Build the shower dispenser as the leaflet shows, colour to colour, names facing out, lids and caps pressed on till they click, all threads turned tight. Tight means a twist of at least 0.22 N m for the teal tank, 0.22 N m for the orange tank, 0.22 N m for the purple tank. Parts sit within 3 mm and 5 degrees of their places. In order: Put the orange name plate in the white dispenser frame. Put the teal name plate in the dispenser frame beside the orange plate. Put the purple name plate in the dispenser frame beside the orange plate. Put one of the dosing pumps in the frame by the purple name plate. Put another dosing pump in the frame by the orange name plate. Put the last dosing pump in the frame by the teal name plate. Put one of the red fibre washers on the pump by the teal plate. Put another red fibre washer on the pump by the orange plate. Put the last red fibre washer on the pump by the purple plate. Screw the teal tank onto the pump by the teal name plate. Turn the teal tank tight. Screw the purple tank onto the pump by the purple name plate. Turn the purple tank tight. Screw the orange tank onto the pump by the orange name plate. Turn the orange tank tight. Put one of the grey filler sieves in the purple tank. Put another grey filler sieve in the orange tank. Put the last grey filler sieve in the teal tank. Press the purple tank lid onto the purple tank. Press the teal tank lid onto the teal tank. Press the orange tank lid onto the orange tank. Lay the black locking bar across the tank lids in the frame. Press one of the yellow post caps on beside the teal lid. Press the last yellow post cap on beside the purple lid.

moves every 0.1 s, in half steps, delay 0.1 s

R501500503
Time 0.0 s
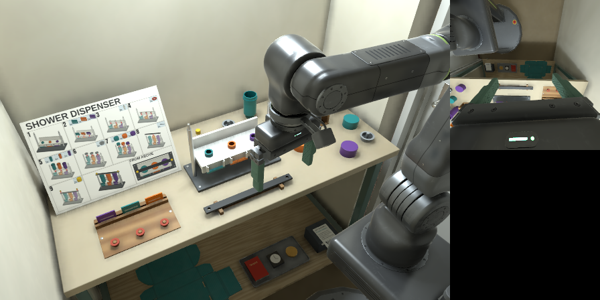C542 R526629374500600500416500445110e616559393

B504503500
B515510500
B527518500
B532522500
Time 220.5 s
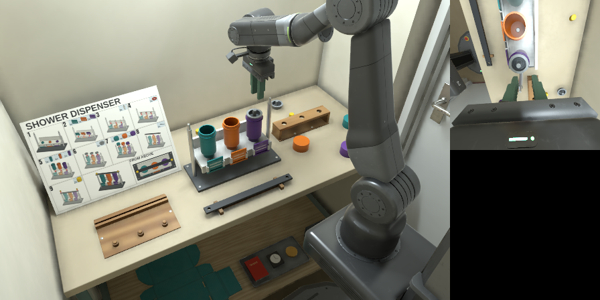C542 R523665500500600500453500588027e564567427

R532530579
R534548586500502500500
R536558591
R536560591
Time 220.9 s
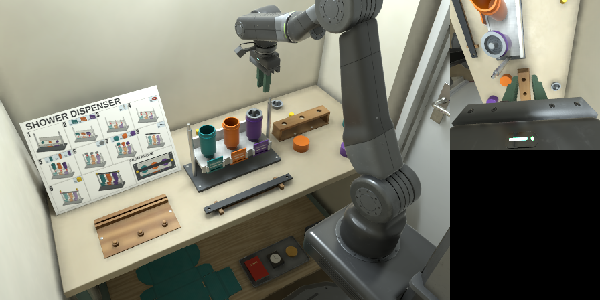C542 R529672517500600500454500589027e562573440

R537560589
R535560588503502499500
R535560588
R535560588502502501500
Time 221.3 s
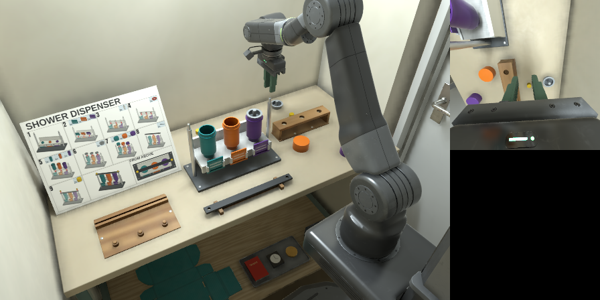C542 R538687539500600500455501589027e559587462

R535560588
R534560586
R530560574502502501500
R524558559
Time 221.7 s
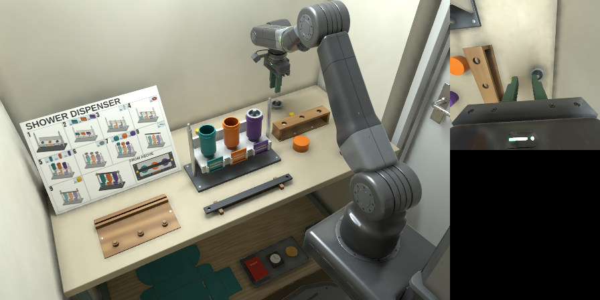C542 R545699557500600500456500590027e560599474

R515554541
R509550524
R505536510
R503522503
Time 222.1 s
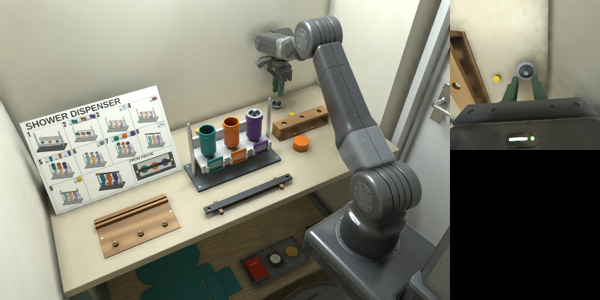C542 R549712567500600500457500590027e560613485

R501508498
hold
hold
hold
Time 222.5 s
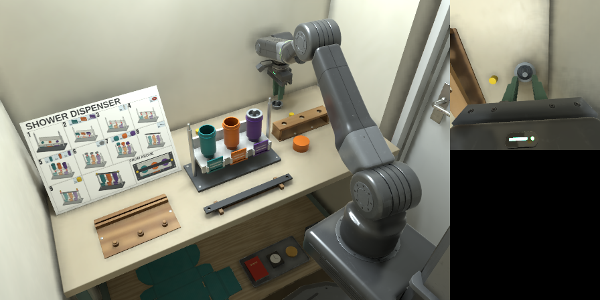C542 R549714567500600500457500590027e560613485

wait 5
R497498497
hold
hold
hold
R501516498
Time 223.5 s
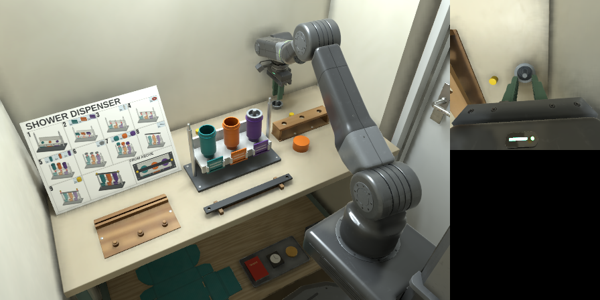C542 R548714567500600500457500590027e560613485

R501534498
R501538498
R499526497
R499512496
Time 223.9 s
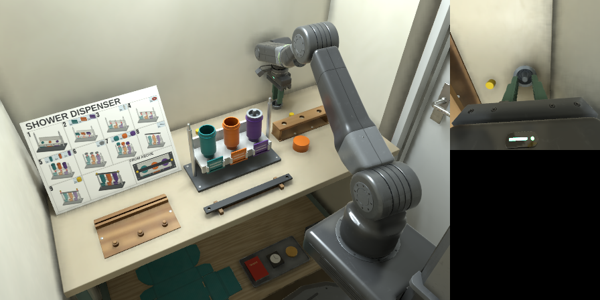C542 R549721567500600500457500590027e560617487

hold
hold
R501498498500500500473
hold
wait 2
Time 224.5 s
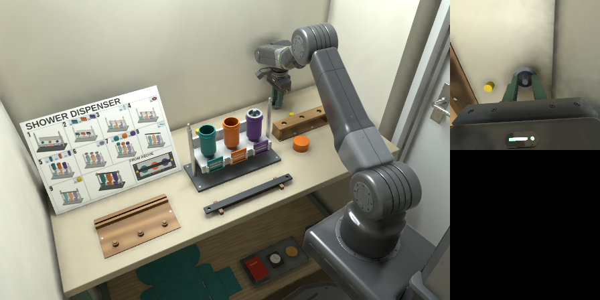C542 R549722567500600500457500590027e560617487

hold
hold
hold
hold
R499478497
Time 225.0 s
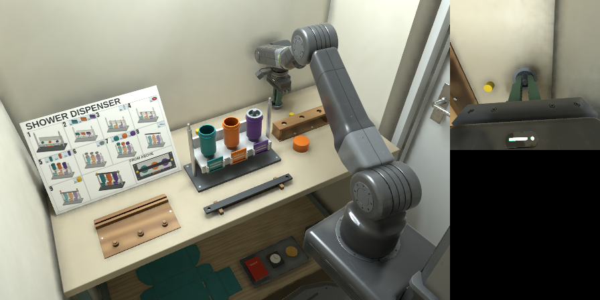C542 R549722567500600500457500590010e560617487

R498456495
R489440482
R481434464
R471434443
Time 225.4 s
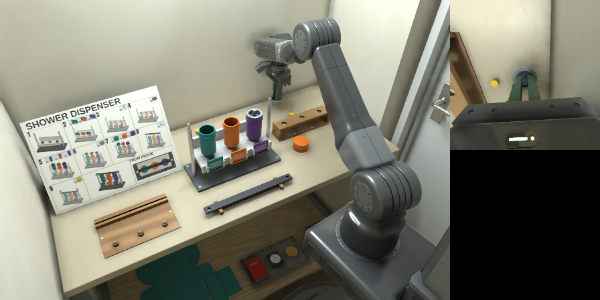C542 R546711563500600500457499590010e559609482

R462436428
R453436416
R448436410
R448436406
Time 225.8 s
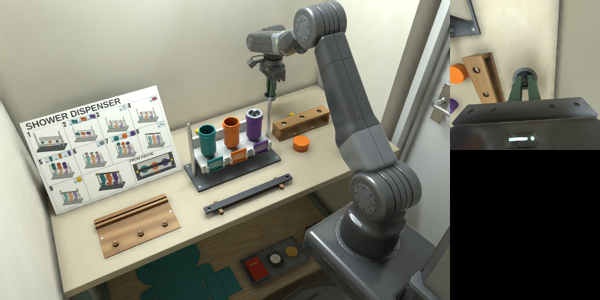C542 R537697546500600501457499590010e557593467

R448436406
R450436407
R450436407
R450436407
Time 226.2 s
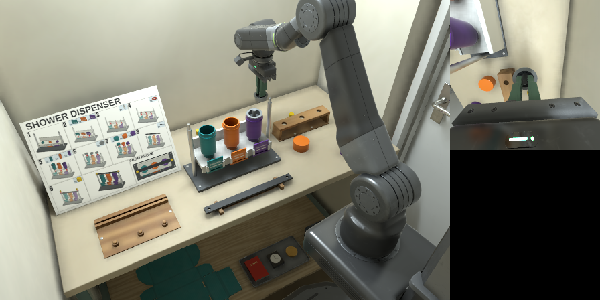C542 R527685529500600501457499590010e556583455

R448438406498498499500
R448442406
R447448403
R447456403
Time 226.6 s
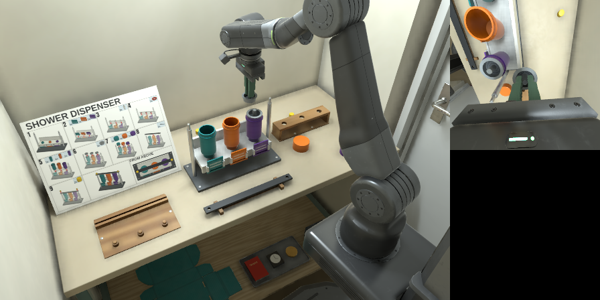C542 R514671506500600500456500590010e557572434

R448466406
R455480417
R463494430
R474512447
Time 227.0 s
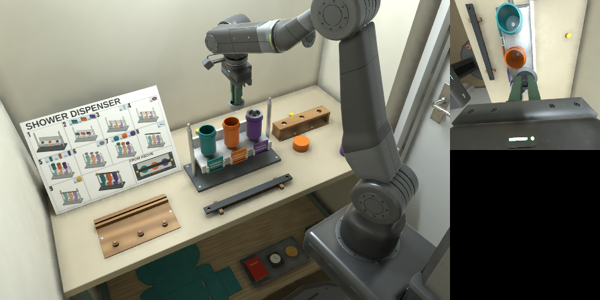C542 R504667488500600500456500590010e557568424

R481526462
R490528480
R498522493
R503512499
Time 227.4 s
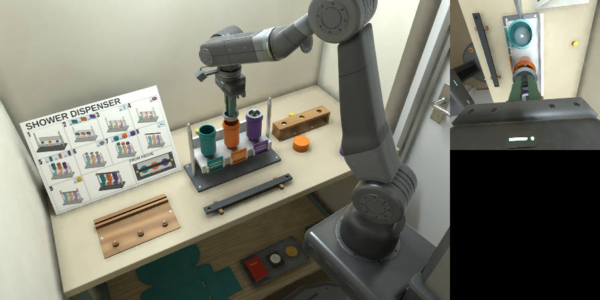C542 R501672483500600500456500590010e555568423

hold
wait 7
R504500499
hold
hold
